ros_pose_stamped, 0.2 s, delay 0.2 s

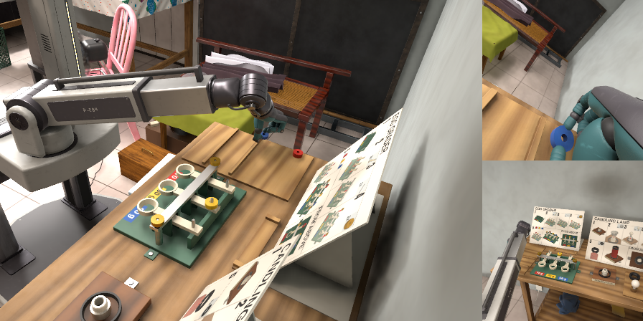R 619 342 44, 1 0 -100, 6 100 0, 7, tips 18 28 104, 18 66 104, 7 33 80, -8 30 72, -17 30 63. Base. Camera 1022 -488 658, -39 69 -61, 83 55 9
pose: {position: {x: 0.6193, y: 0.3420, z: 0.0435}, orientation: {x: 0.031, y: 1.000, z: 0.002, w: 0.005}}
gripper: {position: 0.0068}
thumb: {thumb_x: 0.0176, thumb_y: 0.0276, thumb_z: 0.1044}
index: {index_x: 0.0179, index_y: 0.0658, index_z: 0.1043}
middle: {middle_x: 0.0065, middle_y: 0.0330, middle_z: 0.0797}
ring: {ring_x: -0.0082, ring_y: 0.0299, ring_z: 0.0721}
little: {little_x: -0.0168, little_y: 0.0300, little_z: 0.0630}
base: {forward: 0.0000, left: 0.0000, turn_left: 0.000}

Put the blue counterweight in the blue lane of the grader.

pose: {position: {x: 0.6283, y: 0.2762, z: 0.1026}, orientation: {x: 0.239, y: 0.971, z: 0.000, w: 0.003}}
gripper: {position: 0.0000}
thumb: {thumb_x: 0.0182, thumb_y: 0.0342, thumb_z: 0.1017}
index: {index_x: 0.0189, index_y: 0.0596, index_z: 0.1019}
middle: {middle_x: 0.0066, middle_y: 0.0316, middle_z: 0.0733}
ring: {ring_x: -0.0081, ring_y: 0.0283, ring_z: 0.0660}
little: {little_x: -0.0156, little_y: 0.0299, little_z: 0.0589}
base: {forward: -0.0001, left: 0.0002, turn_left: 0.001}
